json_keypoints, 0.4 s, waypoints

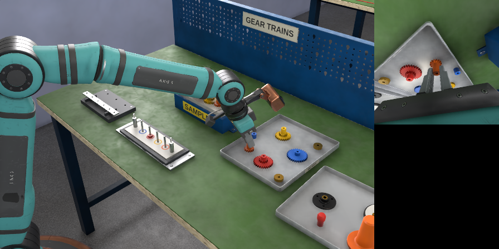R 571 -561 38, 24 -26 -94, 74 68 0, 15. Camera -459 -861 834, 74 37 -56, 42 -91 -5
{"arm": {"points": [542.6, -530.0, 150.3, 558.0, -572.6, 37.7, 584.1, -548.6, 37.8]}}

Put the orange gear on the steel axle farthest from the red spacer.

{"arm": {"points": [542.0, -526.8, 176.2, 563.2, -565.4, 64.1, 578.1, -552.0, 64.1]}}
